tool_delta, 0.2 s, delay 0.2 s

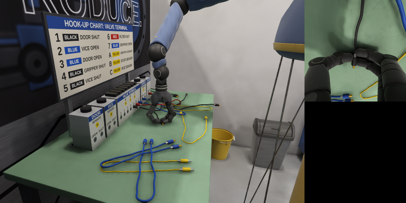R 47 435 891, 1 100 -6, 96 0 27, 7, tips 0 -17 157, 15 10 159, -15 14 159. Base. Camera 1287, 0 33 94, 100 0 0

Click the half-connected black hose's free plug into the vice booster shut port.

R499500471500500500493t500518490i500485492m500484492 B500500500
